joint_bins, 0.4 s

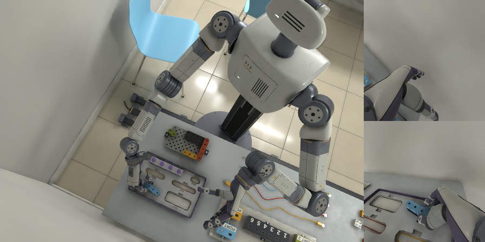R joints 44 9 -43 40 87 -47 -20, 644 -6 36, -28 58 -77, 91 42 -1, 10, tips 16 29 124, 16 64 125, 7 45 63, -10 42 56, -22 42 51. L joints 35 45 -28 136 13 -87 149, 568 214 441, 83 -53 -19, -45 -82 35, 96, tips 15 12 123, 21 -106 124, 4 -106 125, -13 -107 122, -28 -104 102. Torso joints 809. Base. Camera 695 161 1312, -28 -23 -93, -76 65 7

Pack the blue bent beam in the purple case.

127 124 133 118 132 130 116 0 129 126 128 128 129 129 128 128 128 128 128 128 128 128 128 128 128 128 128 128 128 128 255 128 128 128 128 128 128 128 128 128 128 128 128 128 128 128 128 128 128 128
